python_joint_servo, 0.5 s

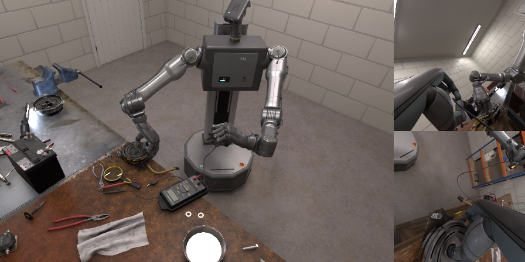R joints 35 55 98 70 -98 -64, 655 -503 912, 33 -36 -87, 25 92 -29, 37, tips 18 18 148, 18 93 150, 8 52 88, -12 47 77, -25 46 71. L joints 68 -4 48 102 -76 -77, 709 -206 1051, -10 -87 -48, 19 46 -87, 0, tips 21 -44 128, 22 -63 130, 8 -54 74, -12 -51 67, -26 -50 60. Torso joints 602. Camera 1544 -342 1843, -74 7 -66, 6 100 4
right.servo_j([0.618, 0.966, 1.706, 1.217, -1.712, -1.118])
right.gripper.move(0.037)
right.move_thumb(0.018, 0.018, 0.148)
right.move_index(0.018, 0.093, 0.150)
right.move_middle(0.008, 0.052, 0.088)
right.move_ring(-0.012, 0.047, 0.077)
right.move_little(-0.025, 0.046, 0.071)
left.servo_j([1.183, -0.065, 0.846, 1.787, -1.332, -1.347])
left.gripper.move(0.000)
left.move_thumb(0.021, -0.044, 0.128)
left.move_index(0.022, -0.063, 0.130)
left.move_middle(0.008, -0.054, 0.074)
left.move_ring(-0.012, -0.051, 0.067)
left.move_little(-0.026, -0.050, 0.060)
torso.move(0.602)

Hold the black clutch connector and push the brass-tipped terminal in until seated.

right.servo_j([0.643, 0.979, 1.701, 1.233, -1.730, -1.109])
right.gripper.move(0.038)
right.move_index(0.018, 0.094, 0.149)
right.move_ring(-0.012, 0.048, 0.078)
right.move_little(-0.025, 0.047, 0.071)
left.move_thumb(0.023, -0.055, 0.123)
left.move_index(0.024, -0.054, 0.124)
left.move_middle(0.008, -0.053, 0.075)
